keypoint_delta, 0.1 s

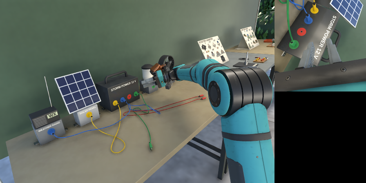R 10 357 944, -96 26 6, -25 -81 -53, 28. Camera 500, -4 39 92, 100 9 0

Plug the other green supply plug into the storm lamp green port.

R497481480505513496504524482
